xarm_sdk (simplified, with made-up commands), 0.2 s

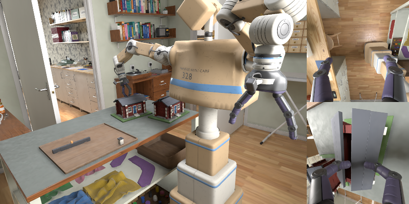R -2 -693 140, 5 37 -93, -14 -92 -38, 29, tips 0 -24 130, 0 21 131. L 407 390 338, 0 0 -100, 0 -100 0, 126, tips 0 75 146, 0 -74 147. Base. Camera 950 559 575, -67 -68 -30, -70 71 -5
right.set_servo_cartesian([-1.8, -693.3, 139.6, -157.8, 0.2, -8.5])
right.set_gripper_position(196)
right.move_thumb(0.0, -24.2, 130.0)
right.move_index(0.0, 21.4, 131.1)
left.set_servo_cartesian([407.5, 390.2, 338.4, -179.9, 0.2, 0.0])
left.set_gripper_position(850)
left.move_thumb(0.0, 74.5, 146.0)
left.move_index(0.0, -74.1, 146.5)
base.move(0.0, 0.0, 0.0)

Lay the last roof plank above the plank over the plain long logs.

right.set_servo_cartesian([-1.8, -693.2, 139.6, -157.8, 0.2, -8.5])
right.set_gripper_position(250)
right.move_thumb(0.0, -27.2, 130.0)
right.move_index(0.0, 25.9, 131.2)
left.set_servo_cartesian([407.3, 390.4, 338.4, -179.9, 0.2, 0.0])
base.move(-0.1, 0.0, 0.0)
